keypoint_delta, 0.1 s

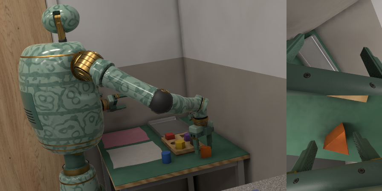R 197 616 1483, 1 100 0, 80 -1 60, 70. L -160 467 1980, 89 5 44, 34 -71 -61, 110. Base. Camera 656, -3 22 97, 99 12 0

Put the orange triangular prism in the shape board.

R500500500533501524468501476 L500500500500500500500500500
